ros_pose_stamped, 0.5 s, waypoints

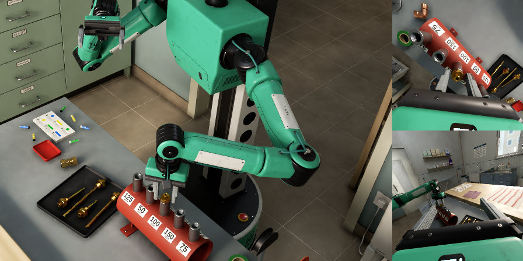R 486 1 417, 50 86 -7, 86 -50 -1, 110. L 523 462 190, 0 0 -100, 71 -70 0, 40. Camera 1110 1302 1326, -47 -59 -65, -83 56 9
right_pose: {position: {x: 0.4856, y: 0.0014, z: 0.4168}, orientation: {x: -0.636, y: -0.363, z: -0.589, w: 0.341}}
right_gripper: {position: 0.1100}
left_pose: {position: {x: 0.5227, y: 0.4622, z: 0.1901}, orientation: {x: 0.922, y: 0.387, z: 0.001, w: 0.001}}
left_gripper: {position: 0.0395}

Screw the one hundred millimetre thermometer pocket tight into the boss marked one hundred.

right_pose: {position: {x: 0.4855, y: 0.0015, z: 0.4169}, orientation: {x: -0.636, y: -0.363, z: -0.590, w: 0.341}}
left_pose: {position: {x: 0.5226, y: 0.4628, z: 0.1906}, orientation: {x: 0.923, y: 0.385, z: 0.001, w: 0.001}}
left_gripper: {position: 0.0215}
